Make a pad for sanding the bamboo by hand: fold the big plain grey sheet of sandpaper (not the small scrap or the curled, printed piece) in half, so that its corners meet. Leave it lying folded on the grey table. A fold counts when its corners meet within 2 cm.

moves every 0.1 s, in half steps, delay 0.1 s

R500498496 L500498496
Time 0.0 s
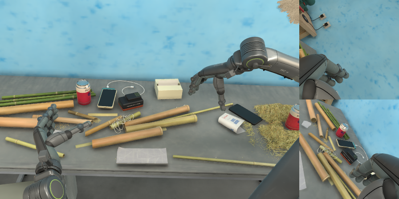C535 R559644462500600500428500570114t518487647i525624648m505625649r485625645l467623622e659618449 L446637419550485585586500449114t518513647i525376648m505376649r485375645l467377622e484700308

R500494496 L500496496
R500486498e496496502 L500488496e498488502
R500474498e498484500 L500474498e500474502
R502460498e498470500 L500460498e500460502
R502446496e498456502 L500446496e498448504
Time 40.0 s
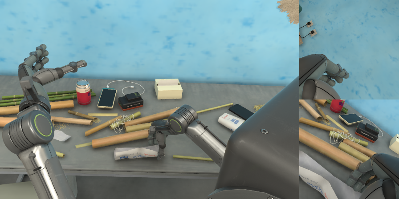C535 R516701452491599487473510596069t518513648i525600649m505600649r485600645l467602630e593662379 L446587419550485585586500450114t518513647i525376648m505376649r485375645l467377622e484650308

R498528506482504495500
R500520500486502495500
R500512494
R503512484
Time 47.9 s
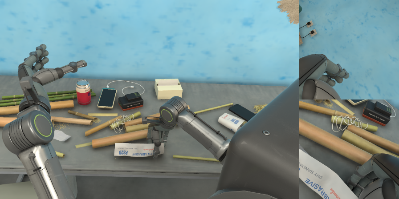C535 R514704453496595470476528593036t518529648i525583650m505582649r485585645l467585630e589658391 L446587419550485585586500449114t518513647i525376648m505376649r485375645l467377622e484650308

R502510500486500497500m500510503
R502510500480500495500i501506501r500501500l500500499
R502510502478500495500
R502510502478500495500t500501500i500503500m500507502r500499500
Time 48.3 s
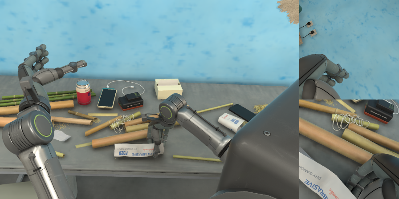C535 R514704454497593463477535591036t518529648i525583650m505582649r485585645l467585630e588656396 L446587419550485585586500450114t518513647i525376648m505376649r485375645l467377622e484650308

R502510500482500495500t500502500i500501500m500503502r500497500l500499500
R502512500486500497500t500501500i500499500m500503501r500499500
R502512498492500500500t500501500m500502501r500496500l500497500
R502512496498500500500t501505499i500498499m500501500r500494500l500494500
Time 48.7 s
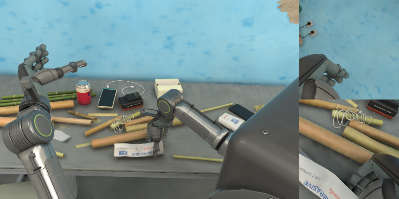C535 R514704455499590457477542588032t518530648i525580649m505580648r485582645l467584630e587654400 L446587419550485585586500450114t518513647i525376648m505376649r485375645l467377622e484650308

R502512494506500502500t501508498i500497499m500500501r500494500
R502512492514500505500m500501501
R504512492520500505500t500504499
R504510490522500505500r500499500l500499500
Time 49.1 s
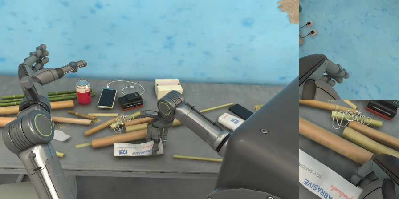C535 R514705455497593464476534591021t519537646i525577648m505576647r485576644l467579630e588656397 L446587419550485585586500449114t518513647i525376648m505376649r485375645l467377622e484650308

R504510490520500505500
R504510492516500505500t500502500i500500501m500503502r500499500
Rl501499500
R502508496506500502500
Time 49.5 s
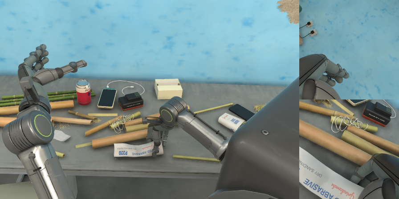C535 R514705455495596472476526594020t519538647i525575648m505575647r485575644l467578630e590658391 L446587419550485585586500449114t518513647i525376648m505376649r485375645l467377622e484650308

Rt500502500i500499500m500502501r500499500l500498500
Rt500503500r500499500
Rl500498500
Rr500499501
Ri500499500r500498501
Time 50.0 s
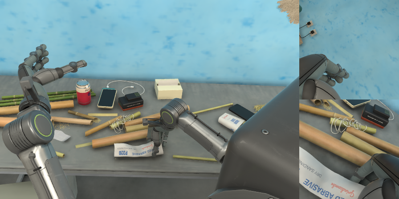C535 R514705455494596474476524594018t519538647i525574648m505574647r485574644l467576630e590658390 L446587419550485585586500449114t518513647i525376648m505376649r485375645l467377622e484650308

R504508494m500502502l500499500
hold
R504508492t499501500i500500501r500501500l500500501
R504506490t499499500i500502501m500503502r500503500l500503500
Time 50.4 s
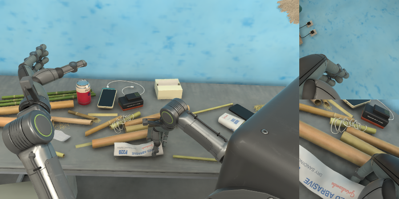C535 R514705455494596474476524594017t519539647i525574648m505574647r486572645l467575630e590658390 L446587419550485585586500449114t518513647i525376648m505376649r485375645l467377622e484650308

R505506488t499493501i500506501m500507502r500508500l500508500
R505506486500500500500t499495501i500504501m500504502r500505500l500505500
R505504486504500500500t499494501i500506501m499506502r500506500l500505500
R505500486508500502500t500498500i500506501m499506502r499505500l500501500
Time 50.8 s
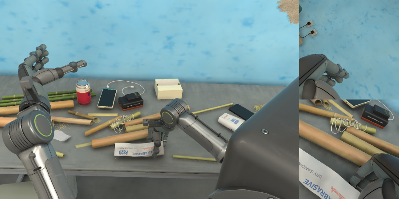C535 R514705454494597475476523594026t518533648i525577649m505576648r486578644l467581630e590659388 L446587419550485585586500449114t518513647i525376648m505376649r485375645l467377622e484650308

R505498486512500503500t500497500i500507501m499508502r500505500l500503500
R505494488516500505500t500499500i500507500m500508502r500502500l500501500
R504490492518500505500t500498500i500506500m500508502r500501500l500503500
R502488494520500507500t500499500i500501500l500501500
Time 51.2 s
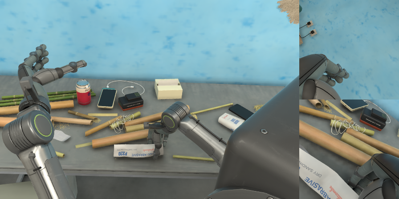C535 R514704453493598481475517595034t518531648i525584649m505582649r485582644l467583630e591660382 L446587419550485585586500449114t518513647i525376648m505376649r485375645l467377622e484650308

R500484498520500505500t500497500i500501500m500504500r500503500l500504500
R500480500518500505500t500498500i500498500m500499499r500502500l500501500
R500474502516500505500t500495500i500502500m500500499r500504500l500505500
R500466500514500505500t500498500i500501500m500499500r500502500l500501500
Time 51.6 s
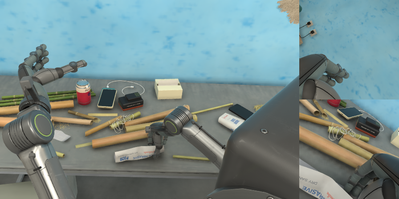C535 R514702453490599491475506597039t518528648i525584649m505587649r485584645l467586630e592662377 L446587419550485585586500449114t518513647i525376648m505376649r485375645l467377622e484650308

R498458498514500503500t500496500i500503500m500501500r500503500l500504500
R496454494510500502500t500499500i500501500r500501500l501500500
R494456492t500497500i500502500m500502500r500503500l500503500
R491464488502502500500t501500500i500499500m500499500r500499500l500499500
